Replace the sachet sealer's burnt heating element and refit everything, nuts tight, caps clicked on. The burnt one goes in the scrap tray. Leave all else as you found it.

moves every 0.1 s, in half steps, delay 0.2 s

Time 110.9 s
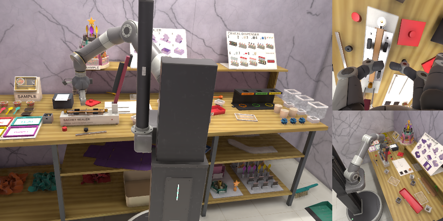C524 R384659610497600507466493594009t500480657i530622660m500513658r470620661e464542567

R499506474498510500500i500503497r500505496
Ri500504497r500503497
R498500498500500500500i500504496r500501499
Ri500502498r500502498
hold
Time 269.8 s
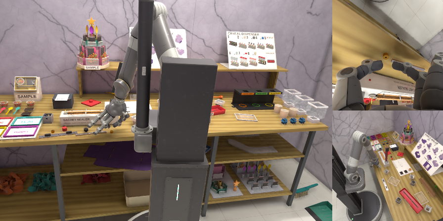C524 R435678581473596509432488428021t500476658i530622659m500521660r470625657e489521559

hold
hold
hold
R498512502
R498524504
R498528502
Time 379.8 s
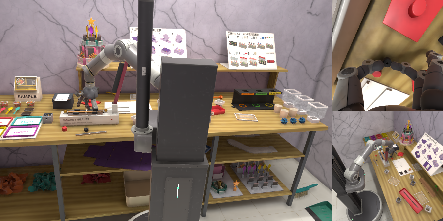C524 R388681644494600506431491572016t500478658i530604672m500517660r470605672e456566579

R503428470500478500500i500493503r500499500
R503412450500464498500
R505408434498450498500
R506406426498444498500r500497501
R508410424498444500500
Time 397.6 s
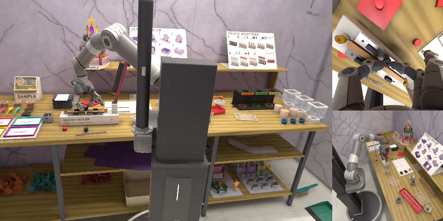C524 R391664615505600506568492573015t500479658i530601674m500518661r470598675e447548547

Ri500496501
hold
R502500496t500509495i500497501m500485491
Rt500504498i500501500m500493496
Rt500499500i500503499m500500501
R502500496500470500500t500498500m500502500
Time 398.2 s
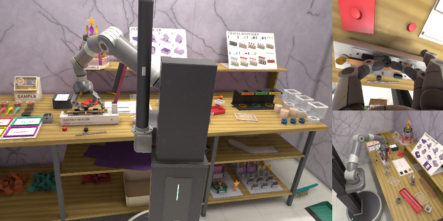C524 R391664615508600504590491543015t500479658i530595676m500517661r470594676e444551545

R502500498500422500500t500497500m500503500
R500500500500392500500t500496500m500504499
R500500502500386500500i500505498m500504500r500506497
R500498502500388500500t500499500i500515492m500502500r500518491
R500498500500390500500i500516490r500520489
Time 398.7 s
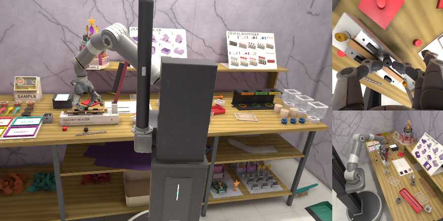C524 R391664614504600508548491587022t500476658i530598675m500521661r470595676e448547548

R500500500500392500500i500513491r500517489
R500500500500396500500i500510492m500500499r500511491
R500500500500398500500i500510492r500509492
R500498500500400500500r500507494
R502498500498402500500
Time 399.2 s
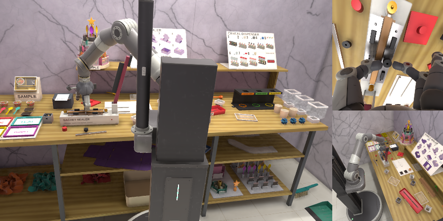C524 R390664614495600508448491585023t500475658i530619662m500522660r470619662e458541557

R502500500498402500500i500501499e524502537
R500502500500404500500
R498500498500432500500
R500498500500474500500i500502498
R500500500500496500500
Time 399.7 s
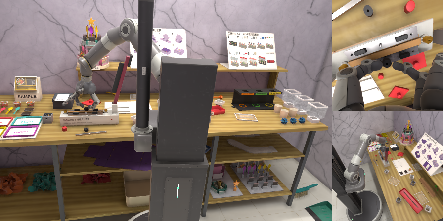C524 R390664614491600501401491509024t500475658i530623659m500522660r470625657e465541568

R500500500
Rt500502499i500502498m500498500
Rt500505499m500495500
R502500500500504500500t500505500
R500500498500506500500t500499500m500495500
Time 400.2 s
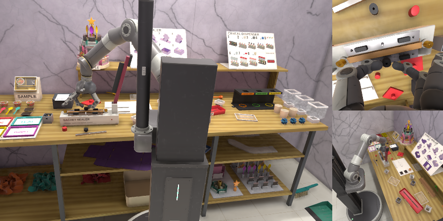C524 R390664614491600501400491503022t500476658i530622659m500521660r470625657e466542569

R498500498500510500500t500499500m500499500
R498500500500538500500t500503498i500501499m500494497r500497503
R500500500500576500500t500508496i500497502m500489494r500493506
R500500500500596500500t500510495i500493505m500486492r500493506
R502500500500600500500i500493506r500492506
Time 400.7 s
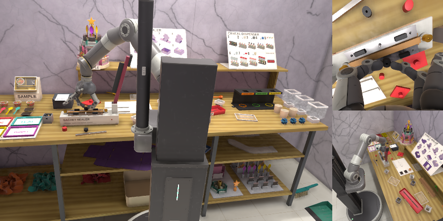C524 R390664614492600503407491535016t500477658i530620661m500517660r470622659e464541565

R502500500500602500500i500495503m500486493r500492506
R502500500500604500500i500498502r500492506
R504500500500606500500i500496502m500485492r500492505
R504500500500608500500i500493504r500492505
R504500498500610500500t500509495i500493504r500492505
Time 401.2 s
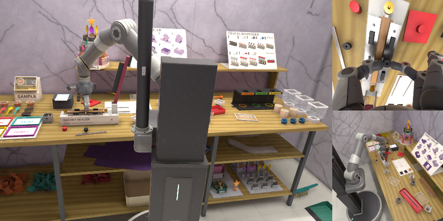C524 R390664615498600508480492598016t500478658i530609669m500517660r470610669e455542555

R504500498500612498500i500493504r500492504
R504500498500612498500
R504500496500612500500i500495502r500496502
R502500496500596500500r500495502
R502500496500554498500i500497501
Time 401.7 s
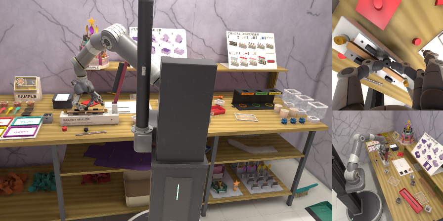C524 R391664615506600506570492571016t500478658i530600674m500517660r470599674e448548548

Ri500497501
R500500496500500500500
hold
Rt500506497m500490495
R503500494t500501499i500501500m500497499
R503500494500484500500t500499500m500501500
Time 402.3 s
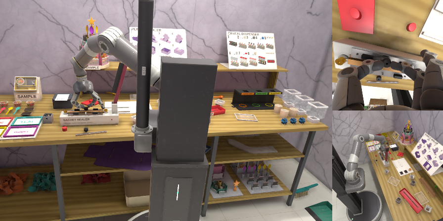C524 R391664615508600504590491543016t500478658i530595676m500517660r470595676e444551546

R502500496500442500500t500497500m500503500
R500500500500402500500t500496500m500504500
R500500502500386500500t500497500
R502500502500386500500t500499500i500509495m500503500r500510495
R502498500500390500500i500517490r500519489e531476526
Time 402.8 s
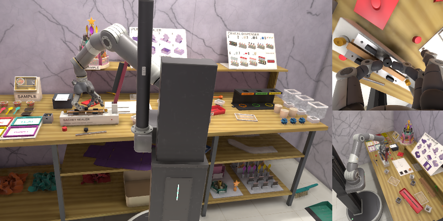C524 R391664614505600507556491582021t500475658i530596676m500520661r470595676e447548547

R500498500500392500500i500516490r500520488
R500500500500394500500t500501500i500516489m500500499r500518488
R500500502500396500500i500512491r500511492
R500500500498398500500i500509493r500507494
R500498498498400500500i500506496
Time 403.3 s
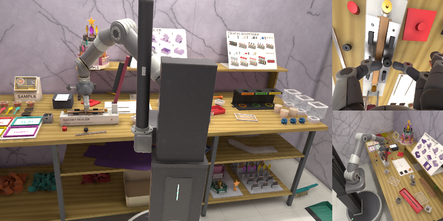C524 R390664614495600508446491584023t500475658i530619662m500522660r470620661e458541558

R500500500500402500500r500503498
R500500500500404500500i500501499
R500500500500418500500
R502500500500456500500i500502498
hold
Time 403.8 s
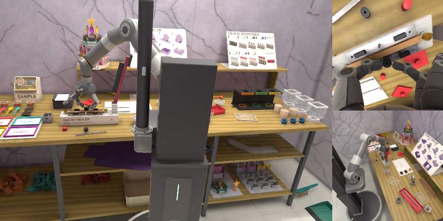C524 R390664614491600502401491515023t500476658i530623659m500522660r470625657e465541567

R498500498
hold
Rt500505500i500502498m500495500
R500498500500504500500
R500498500500506500500m500495500
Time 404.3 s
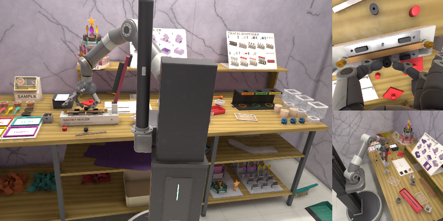C524 R390664614491600501400491503023t500476658i530623659m500522660r470625657e466542569

R498500500500506500500t500499499m500499500
R498500500500522500500t500502498i500502498m500495498r500498501
R500500500500560500500t500506496i500498501m500491495r500495504
R500500500500592502500t500509495i500494505m500487492r500493506
R500500500500602502500i500493506m500487493r500492506
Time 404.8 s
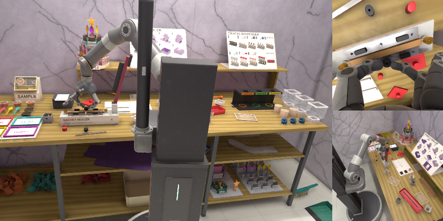C524 R390664614492600502402492519017t500477658i530621660m500518660r470623658e466541568

R500500500500600500500t500509496i500494504m500486493r500492506
R502500500500602500500i500495503r500492506e463506454
R502500498500606500500i500495503r500492505
R504500500500608500500i500493505r500492505
R504500500500610500500i500492505m500485492r500492505
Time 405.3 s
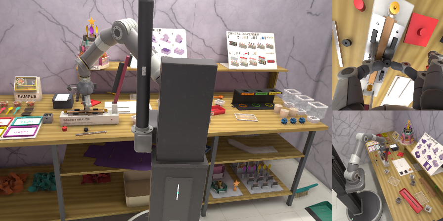C524 R390664614496600508462491592016t500479658i530610669m500518660r470611667e458541557

R504500500500612498500i500496502r500492505
R504500498500612498500i500501499r500492504
R504500498500610500500i500499500
R504500498500608500500i500496502r500496502
R504500498500572500500r500497501
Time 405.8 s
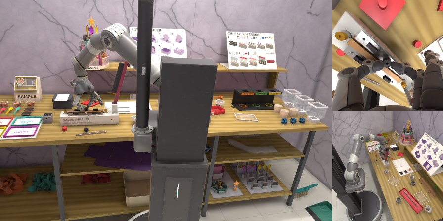C524 R391664615506600507564491577016t500479658i530604672m500517660r470599675e448547548

R502500496500526500500i500496502
hold
hold
Rt500505497m500491495
R502500496500490498500t500501499i500501500m500498499
R502500496500450498500t500499500m500501500
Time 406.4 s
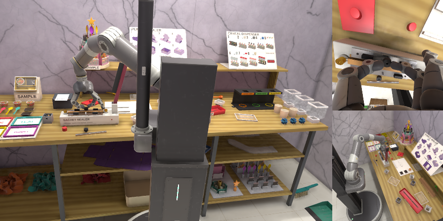C524 R391664615507600504590492542015t500479658i530598675m500517660r470595676e444551545

R502500498500406500500t500497500m500503500
R502500500500388500500t500496500m500504500
R500500502500386500500
R498500500500388500500t500499500i500511493r500514493
R502498500500390500500i500513492r500517491
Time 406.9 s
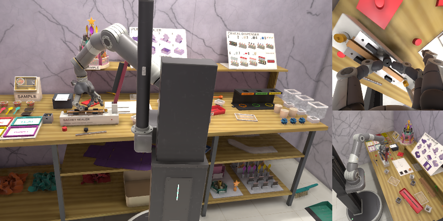C524 R391664614504600508540491591022t500476658i530600675m500521661r470595676e450545550

R502498500498394500500i500514491r500516490
R500498502498396500500i500513490r500516489
R500502500500400500500i500510492r500513490
R500500500500402502500i500509493r500509493
R500498498498402500500r500503497
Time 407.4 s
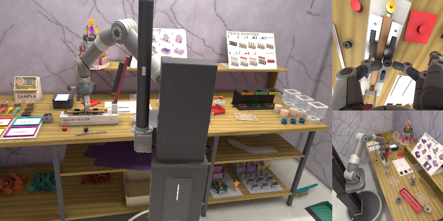C524 R391664614496600508449492586023t500475658i530615665m500522661r470615665e458541558

R500500500498402500500r500505496e524504537
R500500500500412500500i500501499
R500498500500448500500i500502498r500502498
hold
Ri500503497
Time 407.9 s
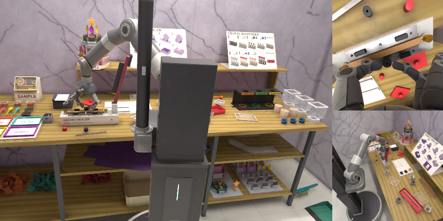C524 R390664614492600501401491510023t500475658i530623659m500522661r470624658e466541568

hold
Rt500505500i500502498m500494499
R500500498500502500500
R500500498500504500500t500505500m500494500
R498500500500506500500t500499500i500503497m500499500
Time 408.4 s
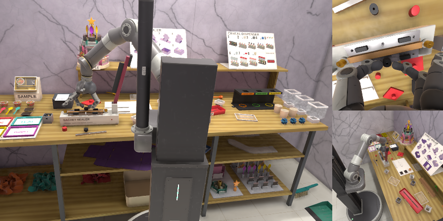C524 R390664614492600500400492504017t500477658i530622660m500518660r470624657e466541569

R498502500500518500500t500503498i500502498m500494497r500498502
R500502500500552500500t500506496i500498502m500489494r500493506
R500500500500584500500t500509495i500494505m500486492
R500500500500598500500i500492506r500492506
R502500500500602500500t500510495i500492506m500485492r500492506
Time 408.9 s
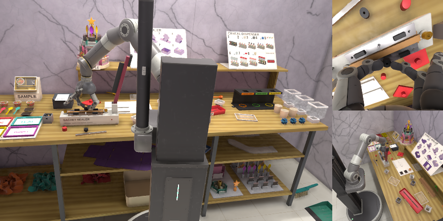C524 R390664614492600503410492542016t500478658i530618663m500517660r470619662e463541565

R502500500500604500500i500494504r500492506
R502500498502602500500i500494504r500492505
R504500500502604500500i500494504r500492505
R504500500500606500500i500494503r500493504
R504500500500590500500r500493504
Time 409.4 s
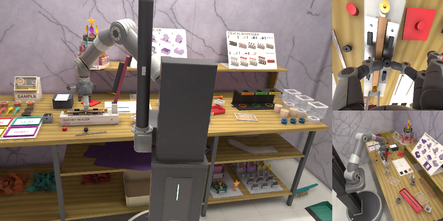C524 R390664614498600509476491597016t500478658i530608670m500518661r470608670e456542556

R502500500500548500500i500497502r500494503
Ri500494503r500495502
hold
Ri500498501r500496502
R502500498500510500500t500513493i500499500m500479487r500499501
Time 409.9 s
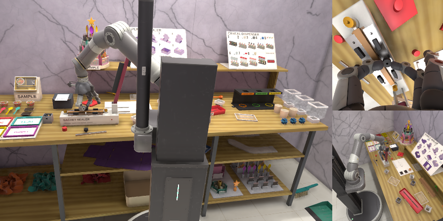C524 R390664615502600508529492595016t500478658i530600674m500518661r470598675e451545550

R504500498500540500500t500519488m500470479
R504500498500562500500m500469479r500499500
R504500498500570498500t500520488i500498501m500468478
R504500498500572498500i500498501
R502500496500572500500i500498501r500499500
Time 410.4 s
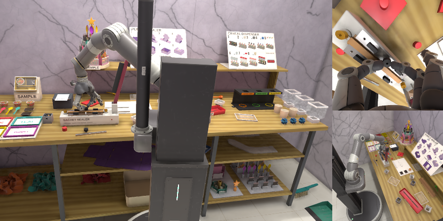C524 R391664615505600507558492581016t500478659i530597675m500518661r470596676e449547549

R502500496500560500500
R502500496500532500500
hold
hold
R502500496500502500500t500518489i500499500m500472481
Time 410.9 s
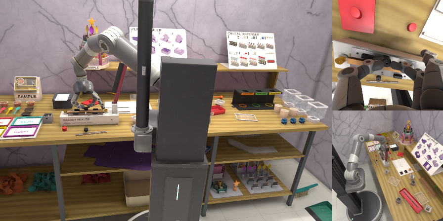C524 R391664615508600504590492543016t500478659i530596676m500517661r470594676e445551546

Rt500508496m500487493
R500500496t500499500i500501500m500501500
R500500496500492498500t500498500i500501500m500502500
R500500498500450500500t500496500m500504500e508490501
R500500500500406500500t500495500m500505500
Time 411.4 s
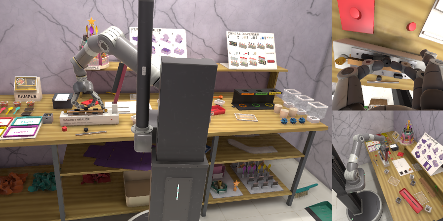C524 R391664614508600504590491543016t500478659i530596676m500517661r470594676e445551546

R502500502500390500500t500497500
R502500502500388500500t500499500i500508496r500509496
R500498502500388500500t500501499i500517490m500501499r500516491
R500498500500392500500i500520487m500500499r500517490
R500500500500396500500i500516489r500516490
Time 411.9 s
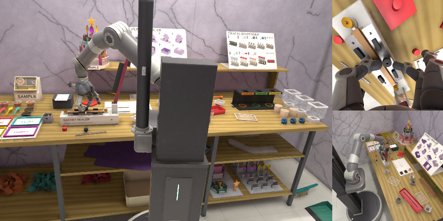C524 R391664614501600509509491599025t500474658i530604672m500523661r470603672e452544551

R500500500500396500500t500501500i500512491r500512492
R500500500498398500500i500508494r500510492
R500498500498398500500i500505496r500507494
R500498500500422500500
R500498500500464500500i500501499
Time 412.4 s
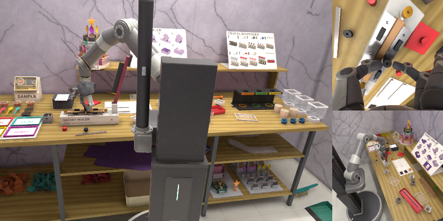C524 R390664614493600505421492560024t500475658i530623658m500522660r470622659e461541562

Ri500501499
hold
hold
R500500498500504502500t500505500m500495500
hold
R502500500500506500500m500495500
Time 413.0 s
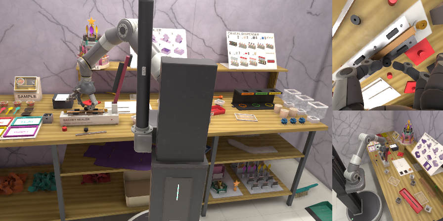C524 R390664614493600504412491547024t500475658i530624657m500522660r470624657e463541564

R500500500500514500500t500499500m500495500
R498500500500538500500t500499499m500499499
R500500500500562500500t500507496i500497503m500488493r500497503
R502500500500572500500t500515492i500493506m500478486r500493506
R502500500500568500500t500520489i500493506m500470479r500493506
